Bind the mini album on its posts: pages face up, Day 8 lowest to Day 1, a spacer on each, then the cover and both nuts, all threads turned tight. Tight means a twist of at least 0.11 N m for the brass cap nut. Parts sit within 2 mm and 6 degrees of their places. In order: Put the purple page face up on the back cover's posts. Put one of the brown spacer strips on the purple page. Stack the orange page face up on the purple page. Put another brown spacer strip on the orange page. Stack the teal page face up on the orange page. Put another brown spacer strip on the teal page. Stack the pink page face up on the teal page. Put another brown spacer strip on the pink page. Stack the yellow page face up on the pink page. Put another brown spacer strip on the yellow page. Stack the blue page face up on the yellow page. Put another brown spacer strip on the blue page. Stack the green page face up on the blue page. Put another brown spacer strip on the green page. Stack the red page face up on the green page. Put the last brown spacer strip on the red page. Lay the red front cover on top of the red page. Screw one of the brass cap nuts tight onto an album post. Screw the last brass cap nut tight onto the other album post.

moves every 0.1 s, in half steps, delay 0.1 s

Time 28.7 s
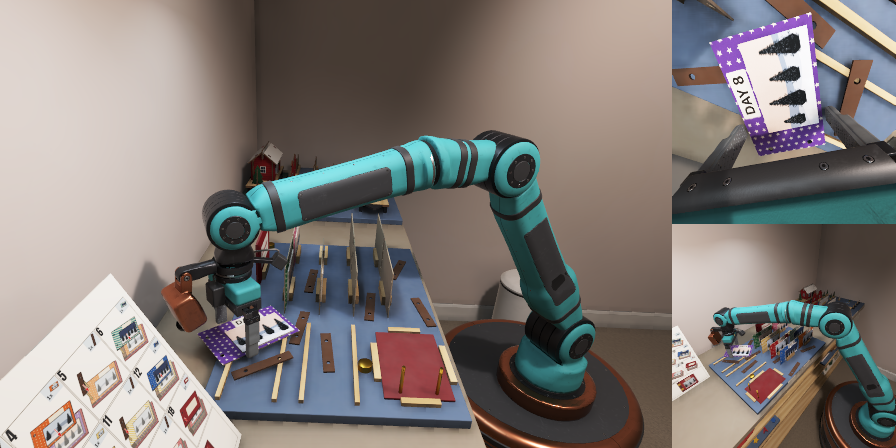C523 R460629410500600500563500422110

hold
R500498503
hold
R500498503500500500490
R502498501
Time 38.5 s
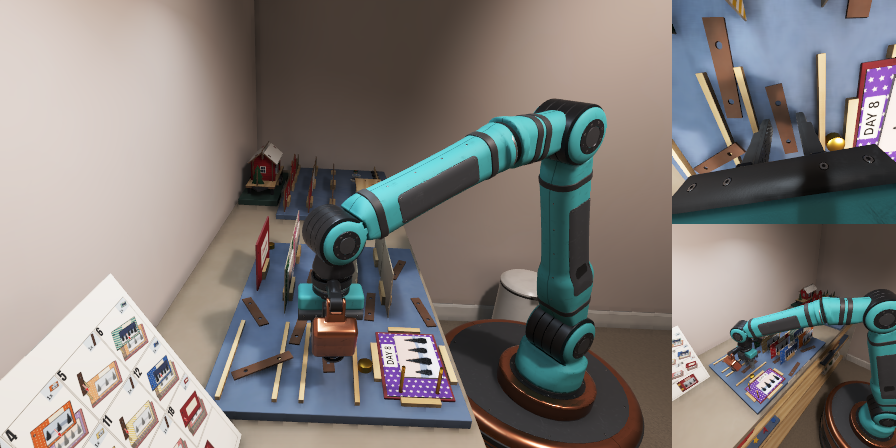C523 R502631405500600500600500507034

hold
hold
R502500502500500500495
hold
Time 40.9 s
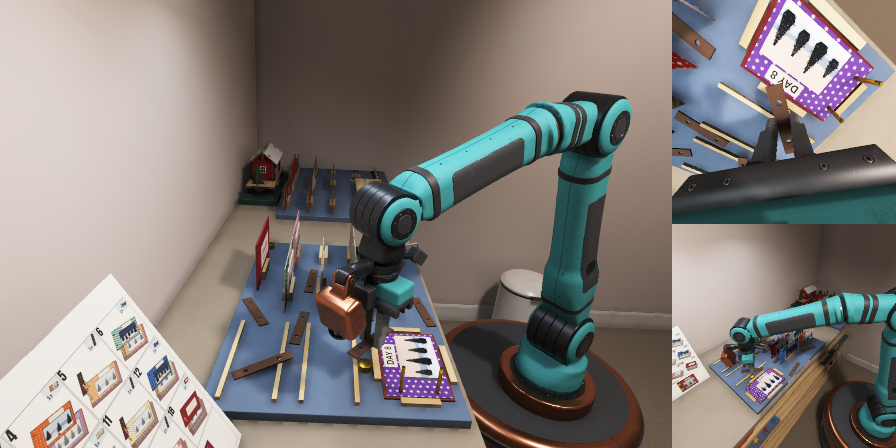C523 R521617396500600500571500429019

R539488484500546500500
R538486484500546500500
R539486486500546500500
R537486485500546500500
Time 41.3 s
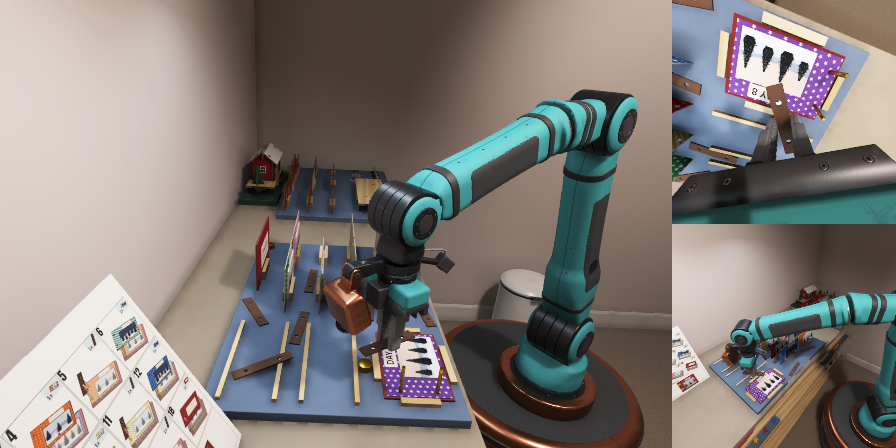C523 R528615393500600500548500412019

R537488485500546500500
R537488485500546500500
R539488485500544500500
R536488486500542500500
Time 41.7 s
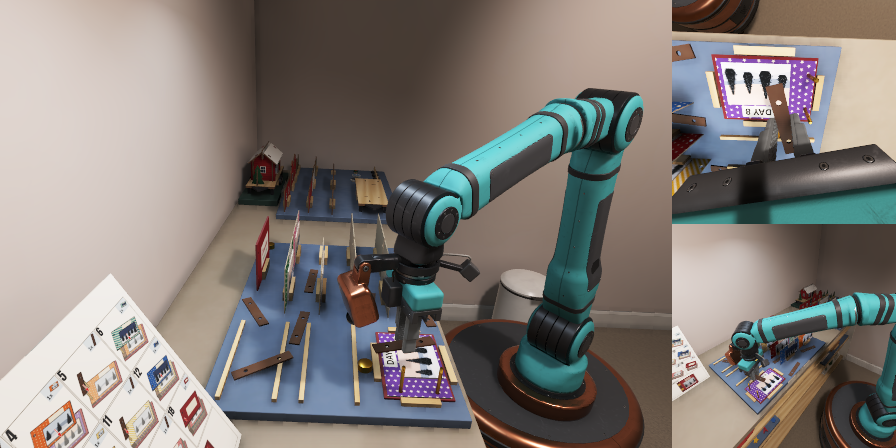C523 R534614390500600501521500402019

R530492489500536500500
R523498493500528500500
R514502497
R506504500
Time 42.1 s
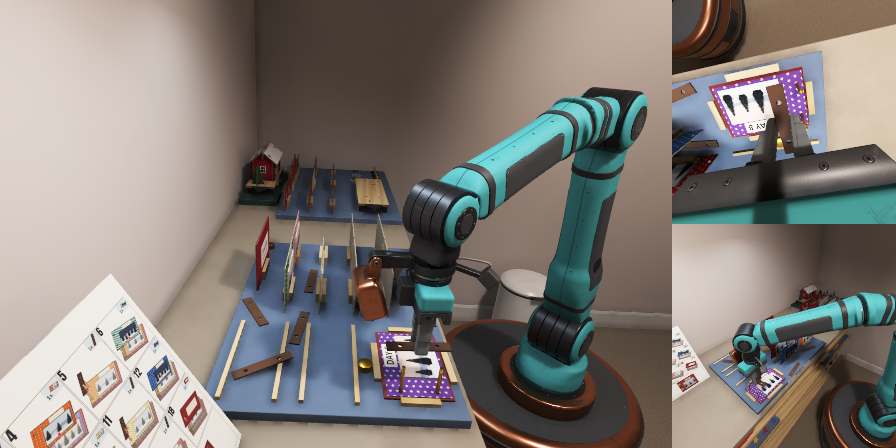C523 R539613388500600501500501400019

R502502502498502500500
hold
R502496502
hold
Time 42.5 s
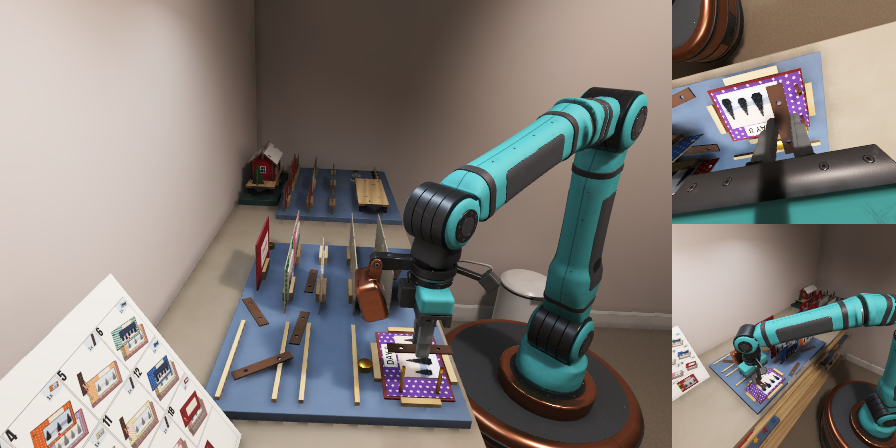C523 R539614388500600500498500400019

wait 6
R502498496
R502498490
R502498478
R502500470
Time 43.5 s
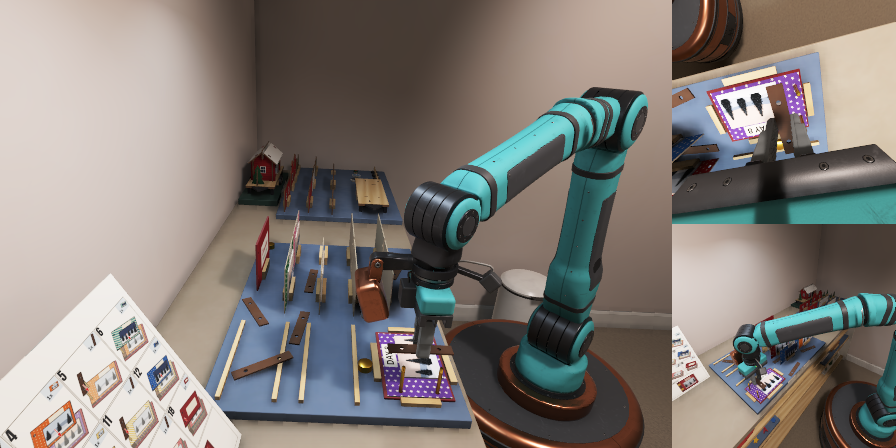C523 R539614387500600500499500400019

R502502468
R504504474
R504506484
R502510494
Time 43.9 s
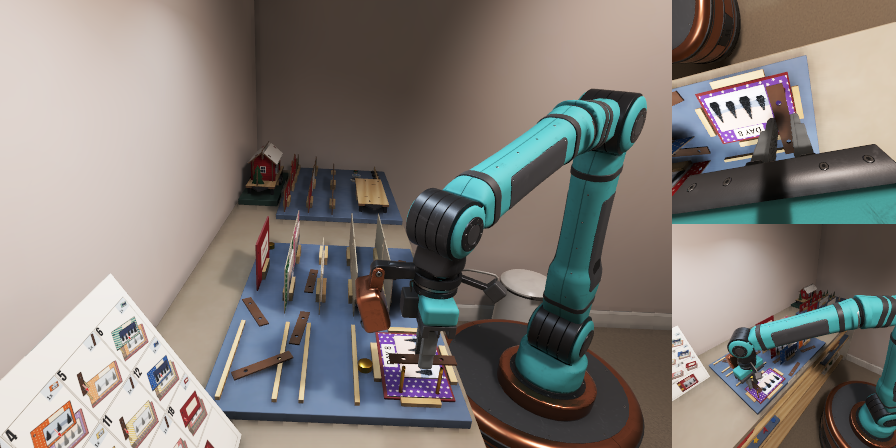C523 R539615382500600500499500400019

R500516500
R500520502
R502530502
R502540502
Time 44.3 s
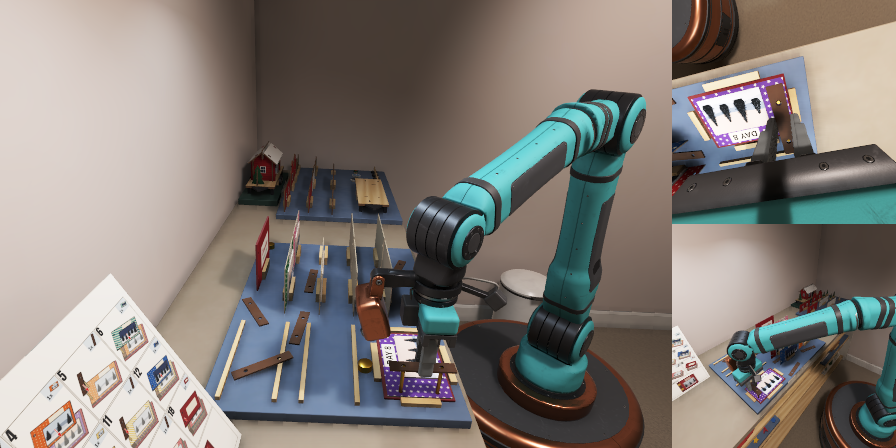C523 R539618381500600500499500400019

R502548502
R502546502
R502536502
R502522502
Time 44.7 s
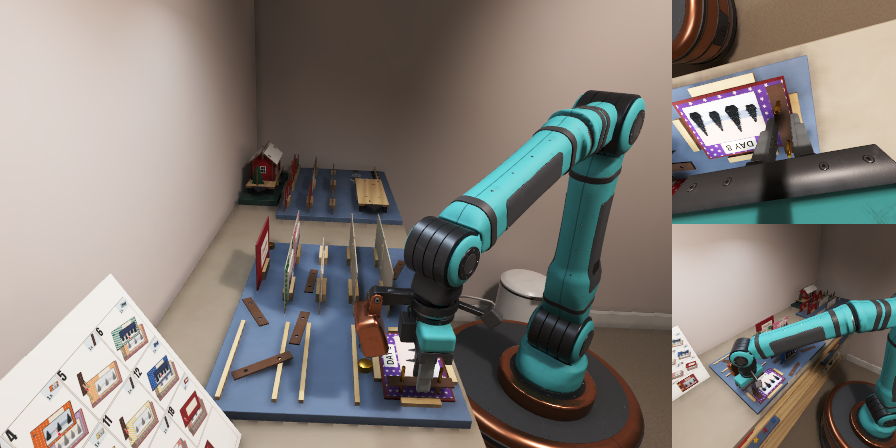C523 R539626381500600500499500400019

hold
hold
R502498502
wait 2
R502496502500500500510
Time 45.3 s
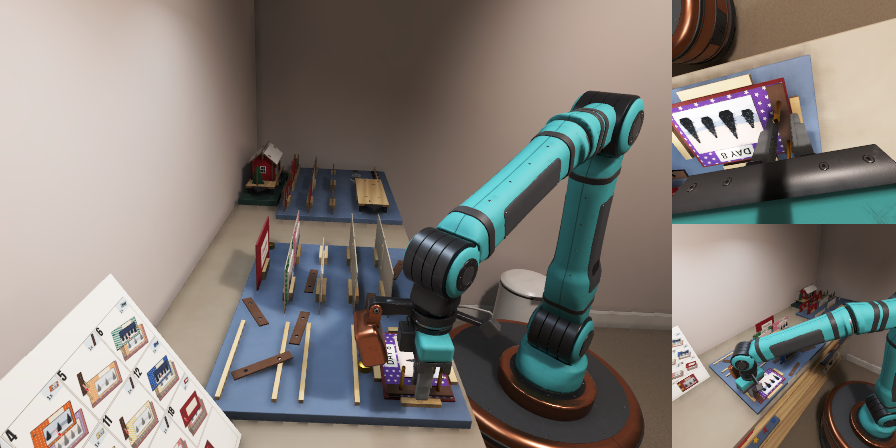C523 R540629381500600500499500400019

R502496502500500500509
hold
hold
R500498502
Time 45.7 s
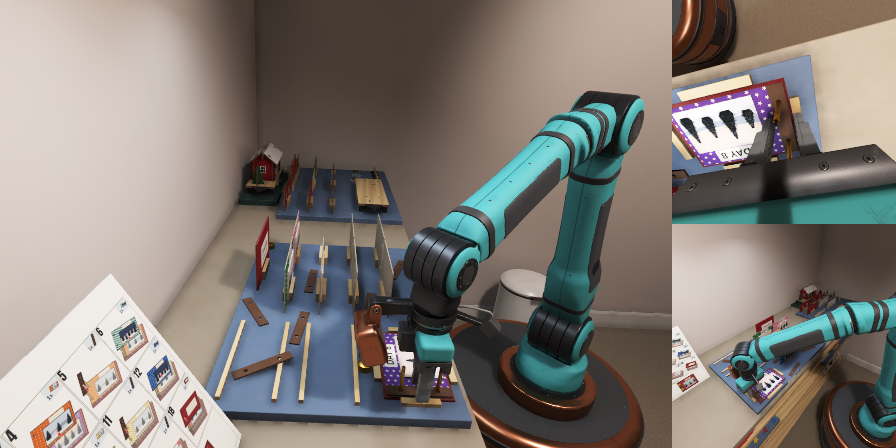C523 R540629381500600500499500400028

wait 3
R502486502
R502474504500500502496
R502452518500494502500
R501434536500486500500
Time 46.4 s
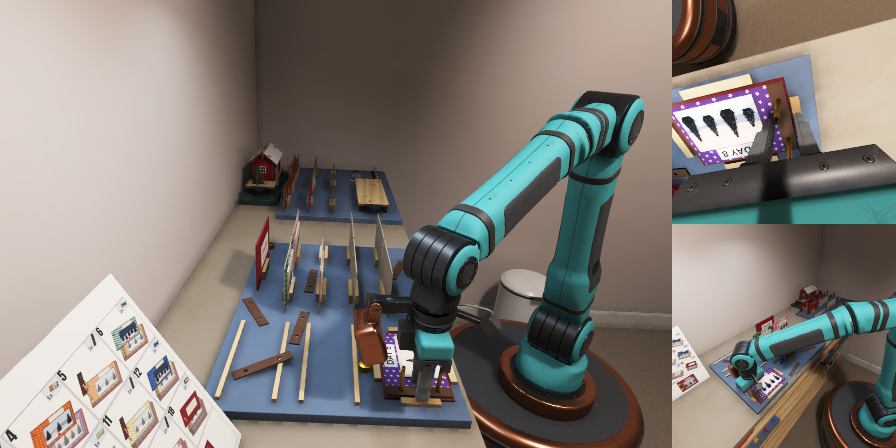C523 R539627381500600500499500400025

R498428568500474500500
R498432592500462500500
R497440610500456500500
R498442615500454500500
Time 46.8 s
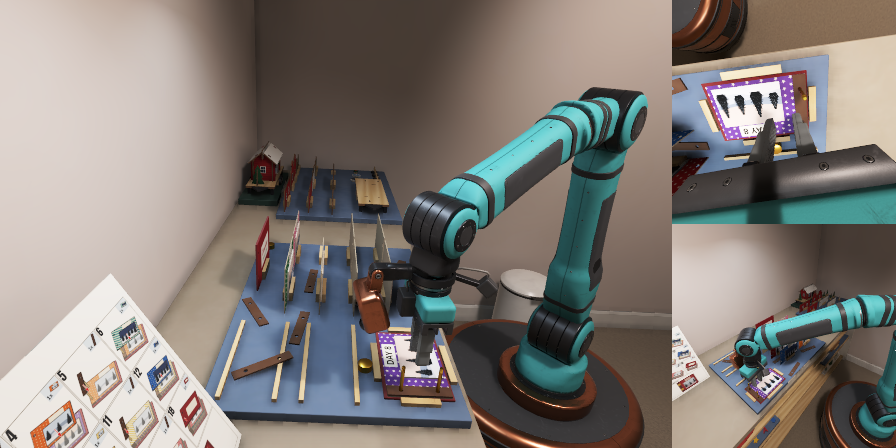C523 R539616390500600500512500401024

R497444618500454500500
R497442617502452501500
R497444618502452501500
R497446617502452501500
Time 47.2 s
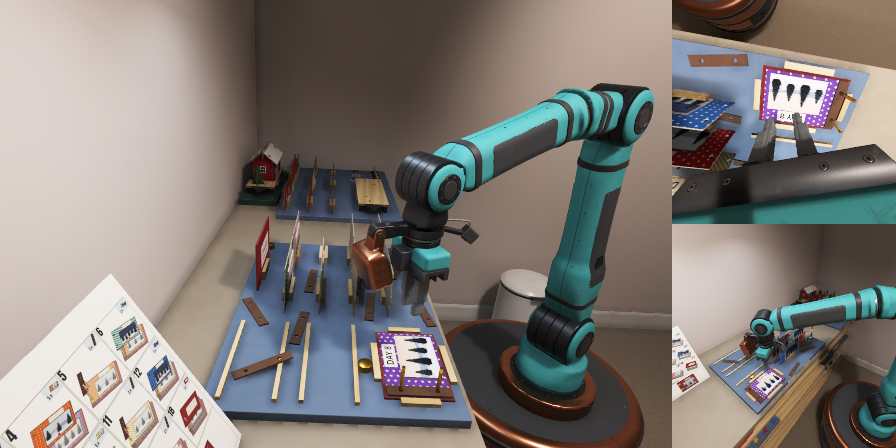C523 R538606411500600499540500408024

R498450619500452500500
R497458621500452500500
R496470624501454498500
R494484627503454500500
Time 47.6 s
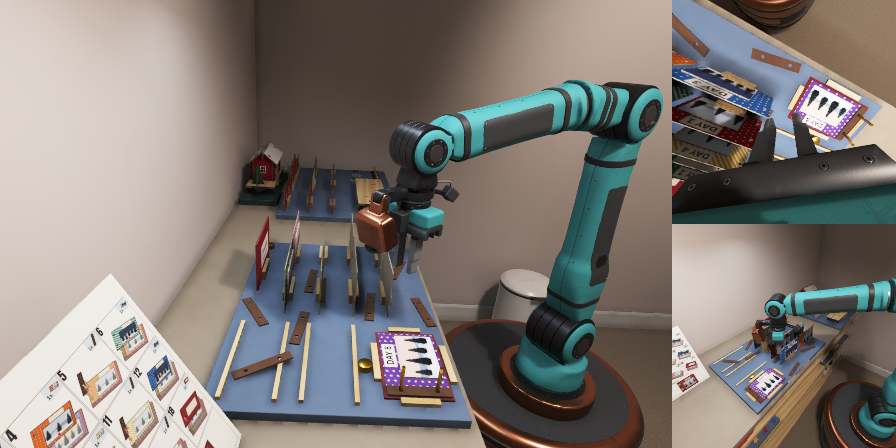C523 R538598431500600499565500424024

R497492629503454500500
R497498630501452502500
R498498630501452502500
R497498631501452502500
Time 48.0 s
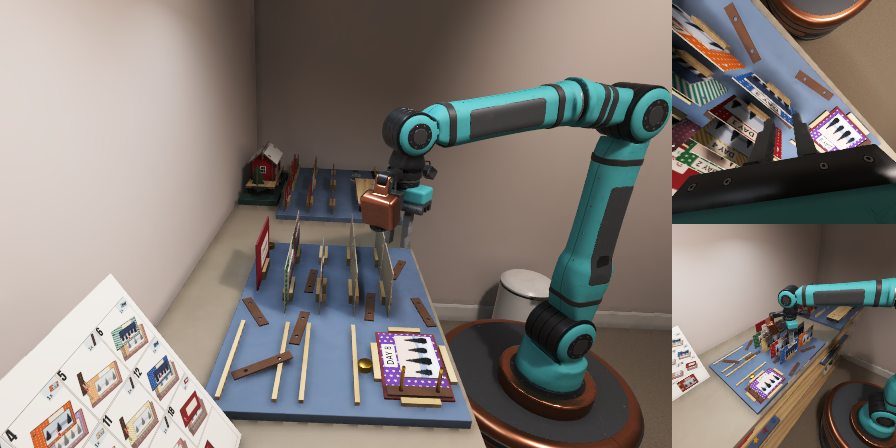C523 R537596453500600500584500446024

R496498630502454499500
R495498630502454499500
R495500630502454499500
R497500624502454499500
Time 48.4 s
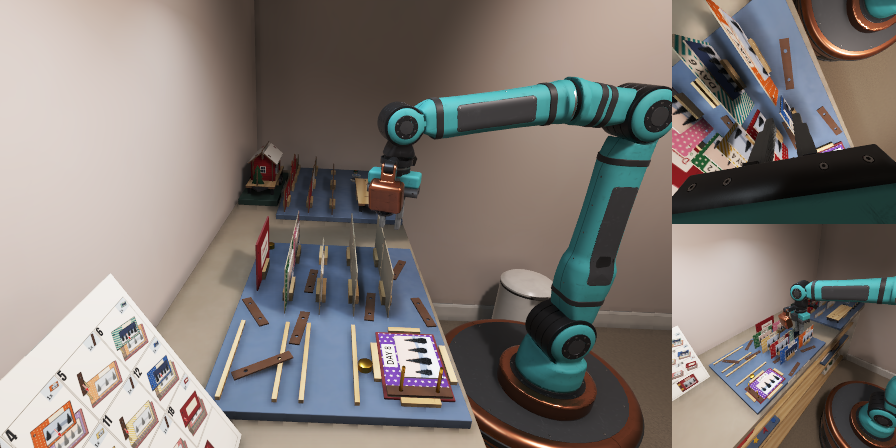C523 R536596476500600499596500472024

R498506603502462500500
R499512575502472500500
R500516544
R501514520
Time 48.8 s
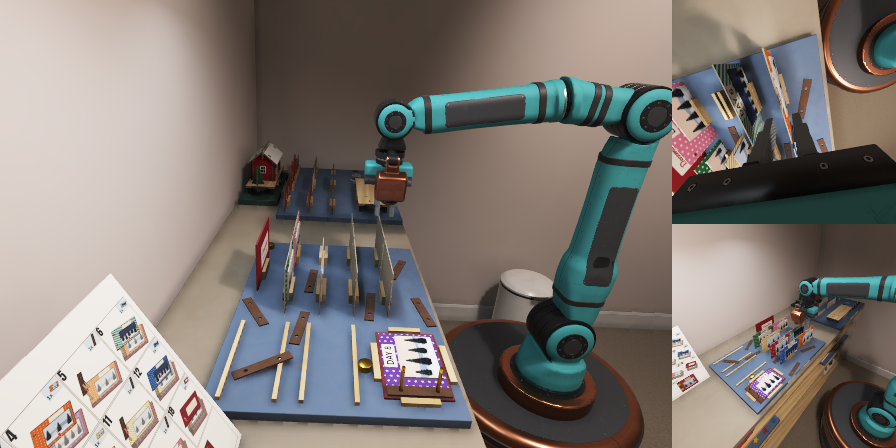C523 R535597494500600499600500496024

hold
hold
hold
R500506502
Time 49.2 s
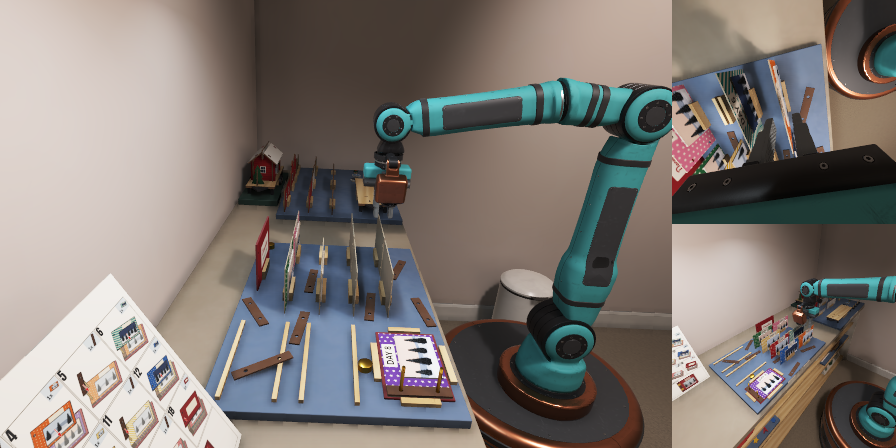C523 R535599497500600500600500498024

R500518502
R500534502
R500544502
R502540502
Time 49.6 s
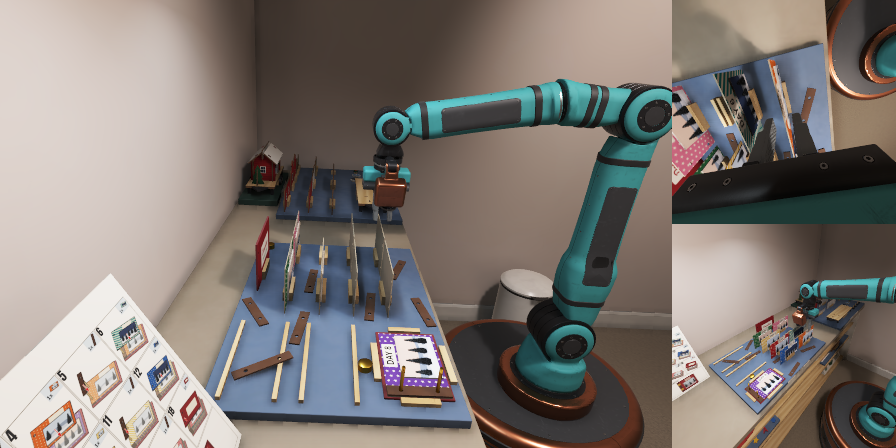C523 R535602497500600500600500498024

R502528502
R502514500
hold
hold
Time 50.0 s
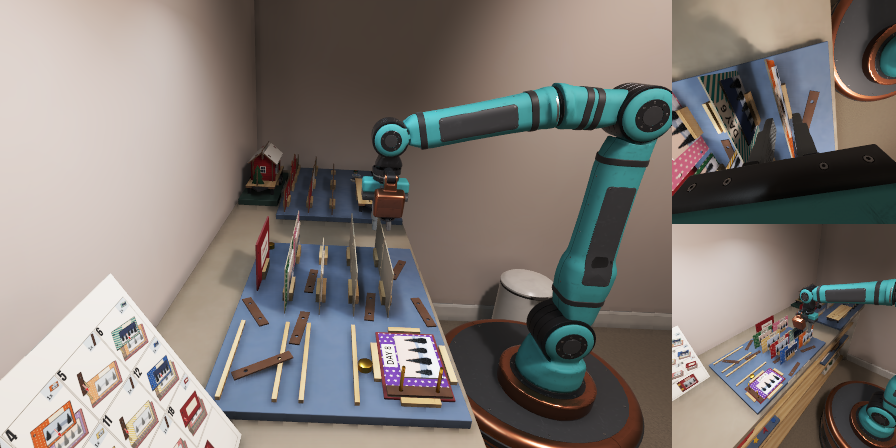C523 R535608497500600500600500498024

R502498502500500502476
hold
hold
hold
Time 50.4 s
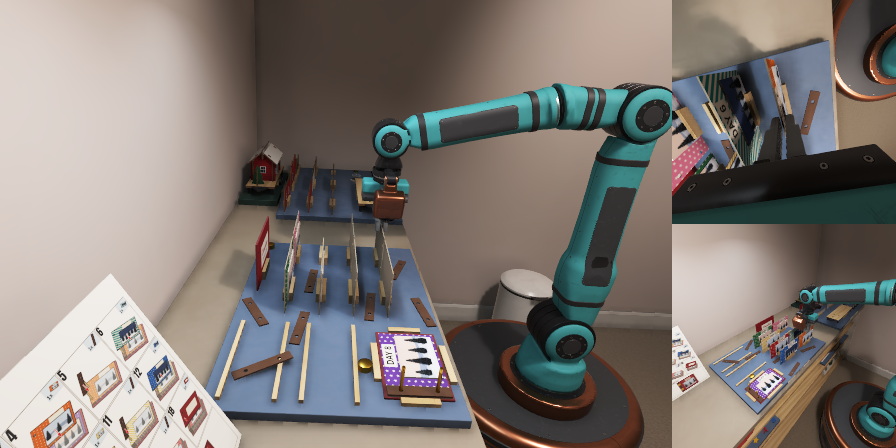C523 R535608497500600500600500498001

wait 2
R502490502
R502478502
R502454502
R502430502
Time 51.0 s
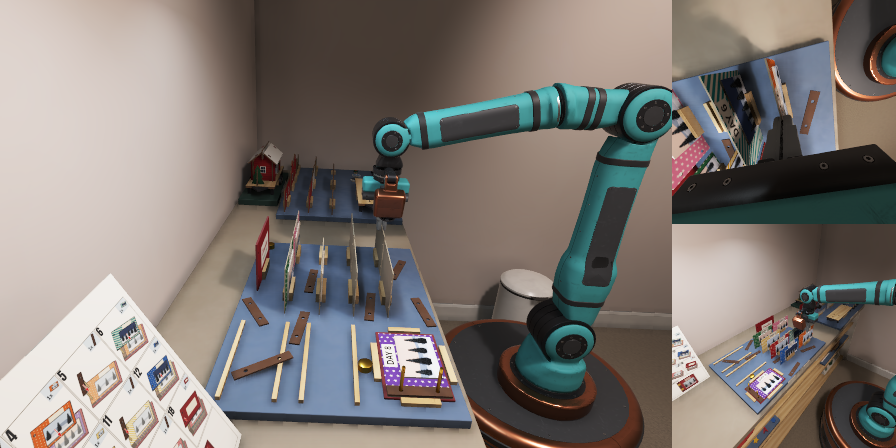C523 R535607497499600500600501498001

R502402502
R500382502
R500372500
R498374496
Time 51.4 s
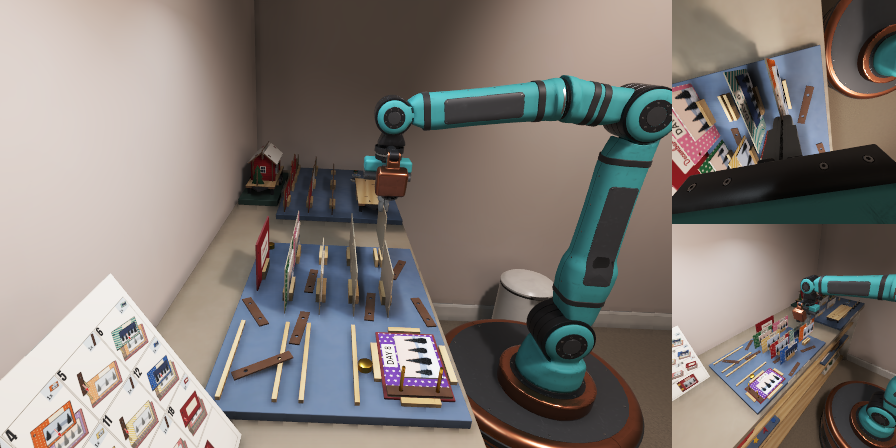C523 R535592497499600500600501498001

R484394480500508498500
R463420461500516498500
R438454436500524500500
R421480418500532500500
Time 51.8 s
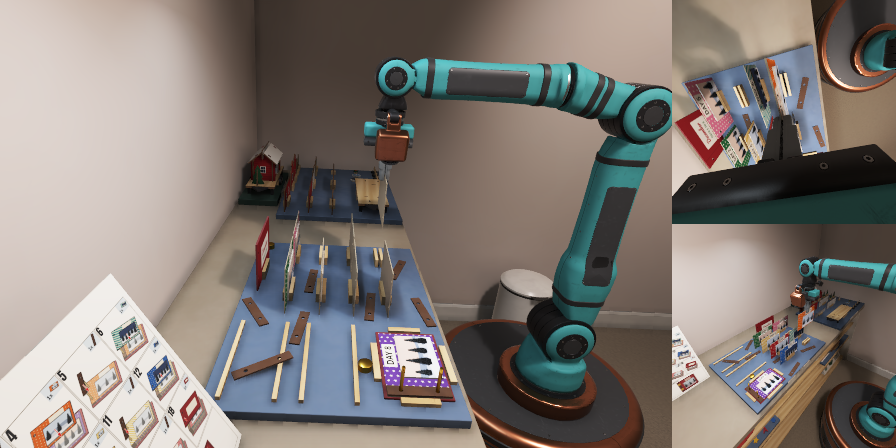C523 R532573494500600500600500494001

R413494408498536500500
R411498404498538500500
R411498404498536500500
R410498404500536500500
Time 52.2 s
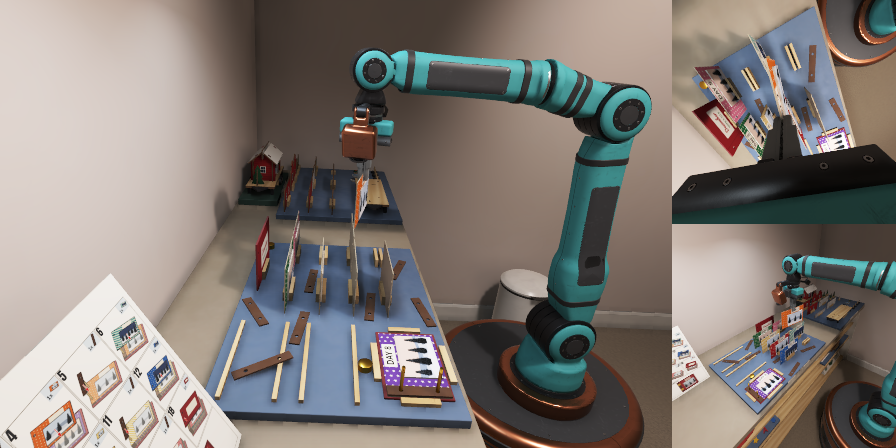C523 R517570478500600500597500474001

R409500404500538500500
R408500403498538501500
R409498403498538501500
R410498405497536499500
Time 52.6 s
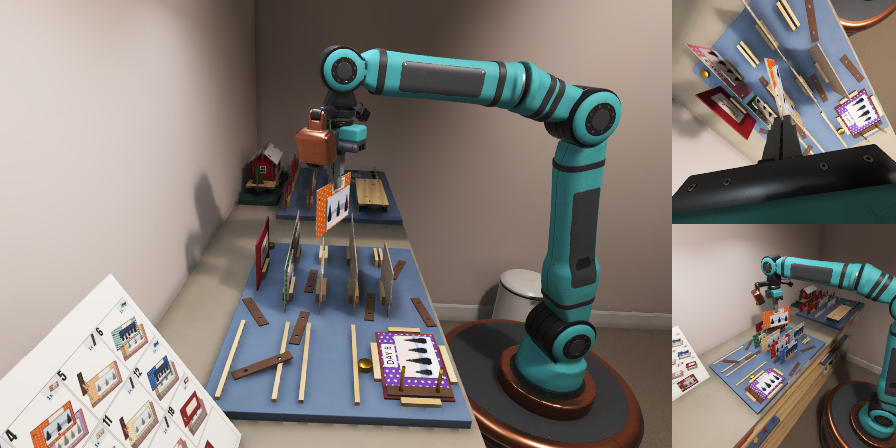C523 R501570461501600501588500453001

R412498406493536497500
R413500410490534492500
R420498417483530485500
R427498425477524480500
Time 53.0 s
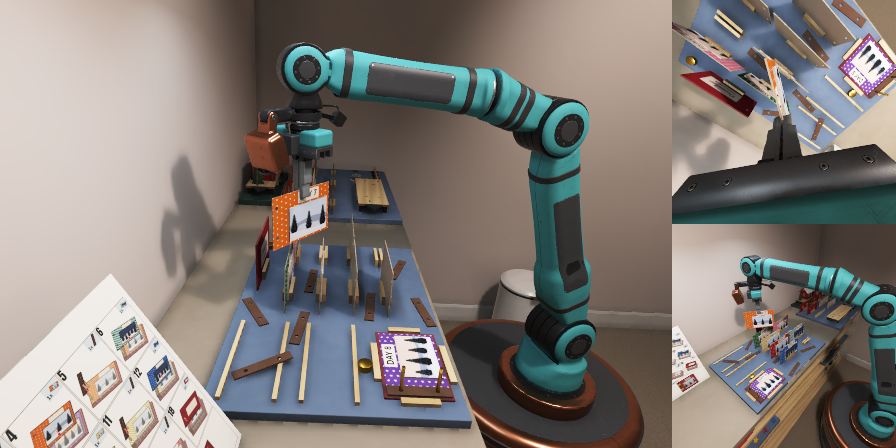C523 R485570444502600497575497434001

R435498435471520475500
R443500441467516471500
R450510448466512469500
R459524456464506468500
